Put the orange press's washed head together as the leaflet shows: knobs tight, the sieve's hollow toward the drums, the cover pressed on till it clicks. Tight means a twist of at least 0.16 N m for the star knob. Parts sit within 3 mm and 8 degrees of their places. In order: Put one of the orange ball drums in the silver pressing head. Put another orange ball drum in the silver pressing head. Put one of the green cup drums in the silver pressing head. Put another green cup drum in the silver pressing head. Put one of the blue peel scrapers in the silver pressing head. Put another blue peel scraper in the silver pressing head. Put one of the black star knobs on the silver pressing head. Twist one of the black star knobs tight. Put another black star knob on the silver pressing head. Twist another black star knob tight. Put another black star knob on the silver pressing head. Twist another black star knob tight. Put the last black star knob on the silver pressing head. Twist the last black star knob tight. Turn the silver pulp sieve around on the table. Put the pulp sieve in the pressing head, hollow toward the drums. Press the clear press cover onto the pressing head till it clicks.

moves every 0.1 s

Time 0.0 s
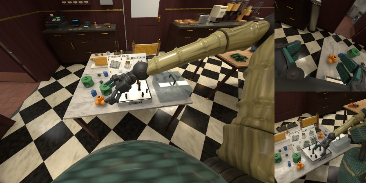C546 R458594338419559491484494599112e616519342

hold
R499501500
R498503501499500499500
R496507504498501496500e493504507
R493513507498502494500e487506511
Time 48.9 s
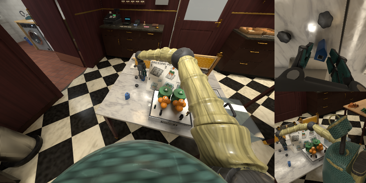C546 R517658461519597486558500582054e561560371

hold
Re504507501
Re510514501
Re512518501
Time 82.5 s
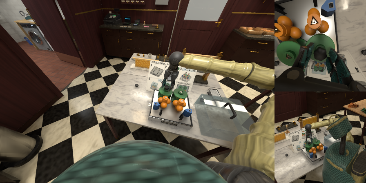C546 R559624383500600500421500562050e658562317

R500499499500451500500e500503500
R500499500500450500500
R499500500500451500500
R499500500500450500500e499502501
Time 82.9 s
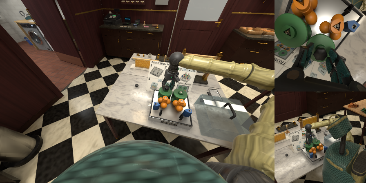C546 R559625383500600500400500491050e659563317

R499499500500450499500
R500499500500452500500
R500500499500467500500
R500500499500484500460
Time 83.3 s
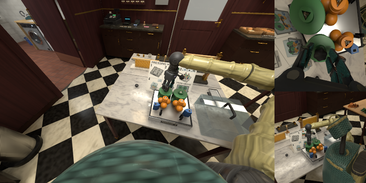C546 R559625383500600500423500437049e659563317

R499499500500494500460
R499499500500498500460
R499500501500500500490
R499500501500502500490
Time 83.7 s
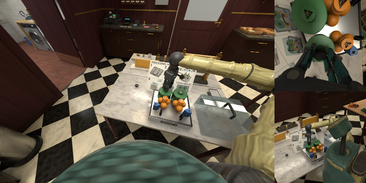C546 R559625383500600500425500434036e659563317

R499500500500513500490e499503501
R499500500500527500500
R499500500500538500500
R500499501500546500500e500500500
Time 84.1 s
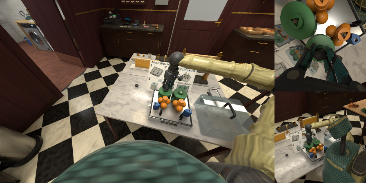C546 R559624383500600500404500473036e659563317

R500499501500550500500
R500499501500551500500
R500499501500551499500e501500500
R500499501500551499500
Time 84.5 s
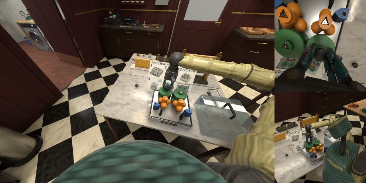C546 R559625383500600500412500548036e659564317

R500499501500550500500
R500499501500550499500
R501499500500550499500e501500499
R501499500500551500500
